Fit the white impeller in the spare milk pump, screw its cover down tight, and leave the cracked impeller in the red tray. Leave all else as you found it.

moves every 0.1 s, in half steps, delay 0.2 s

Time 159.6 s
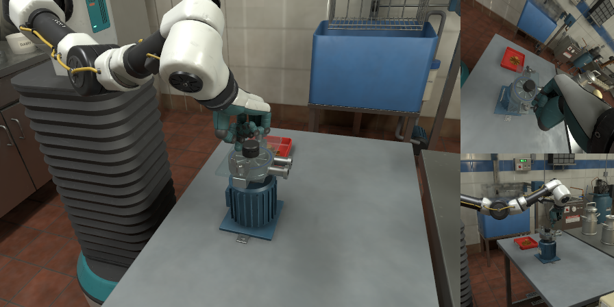C532 R497578384500600503562498579000t521544580i517547624m506544575r490540566l478539560e431546417

hold
R497496504500500500500
hold
hold
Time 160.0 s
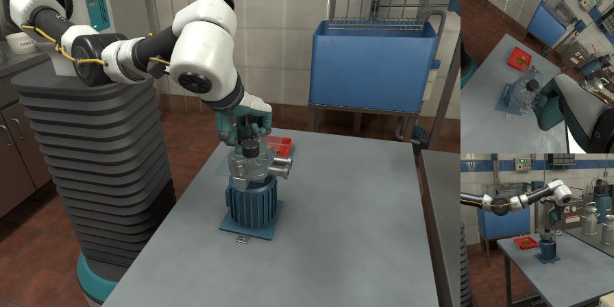C532 R497579384500600500555500584000t521544580i517547624m506544575r490540566l478539560e433543418

hold
Rt500500502i499503501
Rt499498518i499518505m499501511
Rt496481538i500538504m498513533
Rt495458541i504548500m499544547
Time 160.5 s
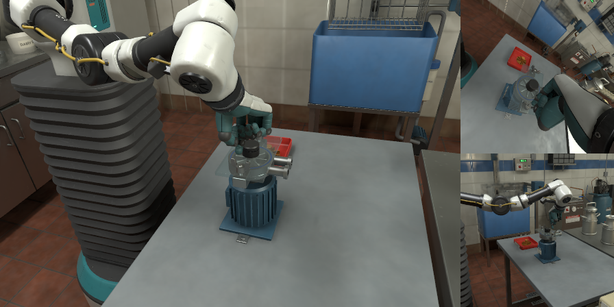C532 R497579384500600500555500584000t521544581i517548624m506544575r490540566l478539560e434542418

Rt495447525i506537497m501558538
Rt498461508i506527495m502548518l501500500
Rt499480499m502526503
Rt500492498i502509497m500510499
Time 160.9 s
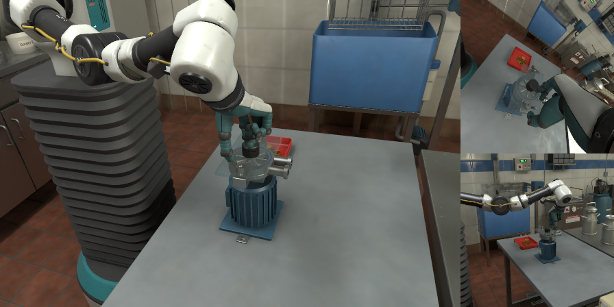C532 R497579384500600500555500584061t516509625i520592628m505580623r490540566l478539560e434543418

hold
Rt500508501i501495500m500493500
R498498505t499516501i501491500m500488500
R498502505t499516501m500488500
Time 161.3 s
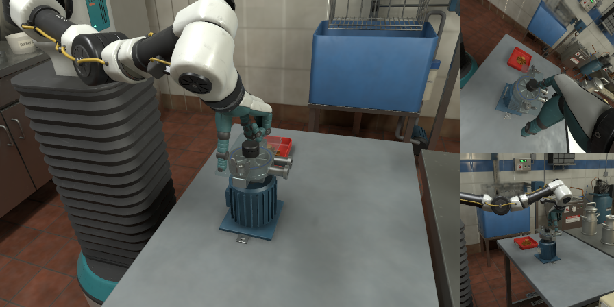C532 R497579384500600500555500584096t516488623i523602626m506606625r490540566l479539560e434543418

R497510504t500512500m500488500
R495516504t500512500i500494499m500488500
R495520504t500514500i500490499m500488500
R495522504t500513500i500489500m500488500
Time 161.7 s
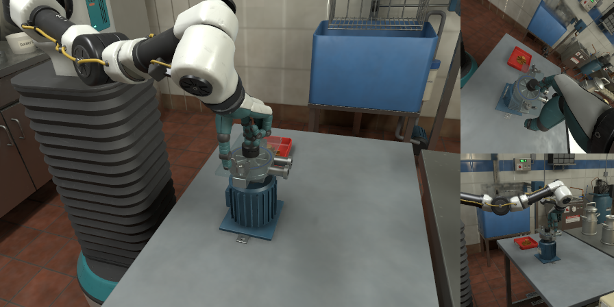C532 R497580384500600500555500584072t515505624i524592626m506593625r490540566l479539560e434543418

R497520504t500510500i500489500m500488500
R497516504t500502500i500495500m500495500
R498508505t500502500i500495500m500495500
R496504506t500502500i500495500m500495500
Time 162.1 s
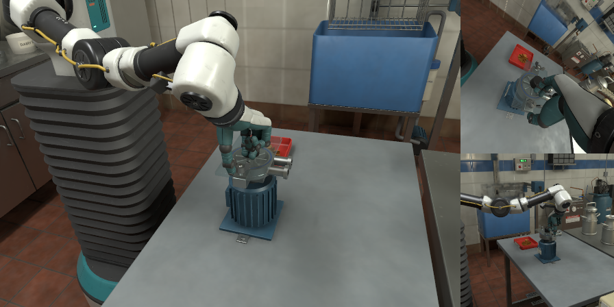C532 R497586384500600500555500584044t515520624i524581626m506577625r490540566l479539560e433545419

Rt500503500i500495500
Rt500504500i500495500m500495500
Rt500504500i500495500m500495500
Rt500504500i500495500m500495500
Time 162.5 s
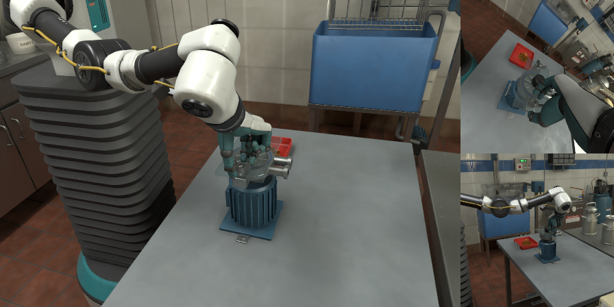C532 R497588384500600500555500584035t515522625i524574626m506571625r490540566l479539560e433546419

Rt500505500i500495500m500495500
Rt500505500i500495500m500495500
Rt500505500i500495500m500495500
Rt500505500i500494500m500495500
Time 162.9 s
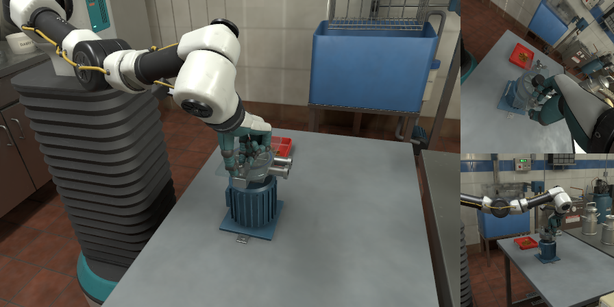C532 R497588384500600500555500584025t515526625i524568626m506565625r490540566l479539560e433546419

Rt500505500i500494500m500495500
Rt500505500i500494500m500495500
R497496504t500500499i500494500m500500499
Ri500494500m500500499
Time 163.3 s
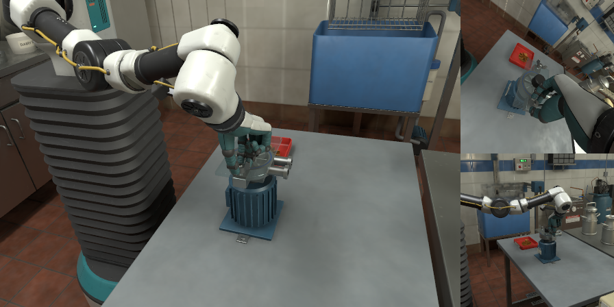C532 R497588384500600500555500584014t515532625i524561626m506560626r490540566l479539560e433546419

Rt500508498i499497499m500495498
Rt501519495i498493497m500490497r500500498l500501498
Rt501520494m500490496r500500497l501500497
R497498504499510498500t502522492i498490496m499489495
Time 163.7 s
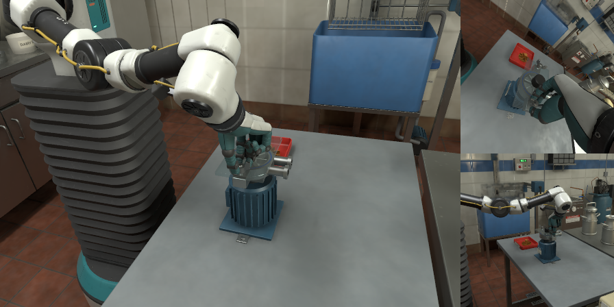C532 R497588384500600500555500584012t515532624i524557626m506559625r490540566l479539560e433545419

R497502504499524498500m499488495r500500497l501501497
R497502504500542500500t501522492i498490496r500500497l501500497
R499502503500558500500t502524490i498489495m499486493
R499502503500568500500t504528488i497487494m499484492r500500497l500500498
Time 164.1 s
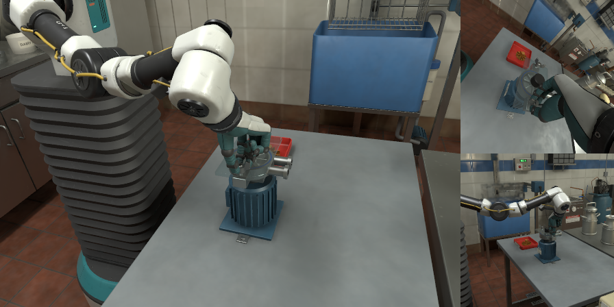C532 R497588384501600500561500579008t516534624i524557625m506559626r490540563l479539557e430551418

R499502503500572500500i497488495l500500498
R499502503500572500500r500501497
R499502503500574500500l500501498
R499502503500574500500
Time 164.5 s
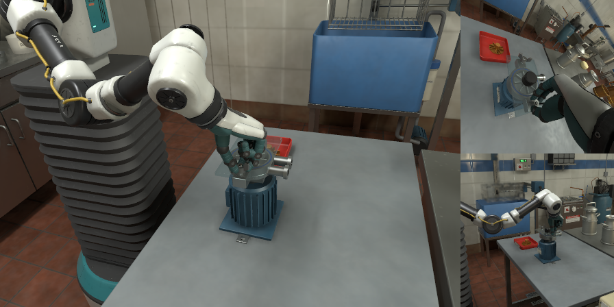C532 R497588384500600500590500543007t513535624i524556625m505558626r490540559l479539554e419566418

R498500501500574500500
R498502501500574500500t507527488r500501499l500501499
R498502501500574500500
R498500501501574502500
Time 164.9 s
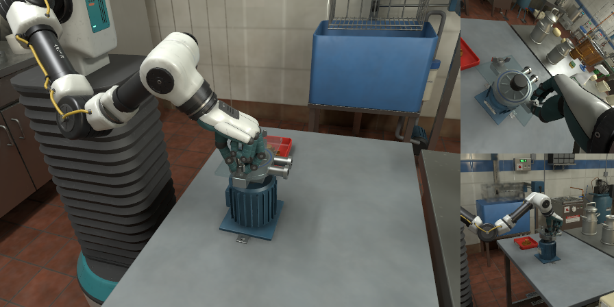C532 R497588384500600500600500490007t513535624i524556625m506558626r490541557l479540552e414576424

R498500501501572502500m500485493r499501499l500501499
R496500502500560500500
R496500502498538501500
R496500502501518502500
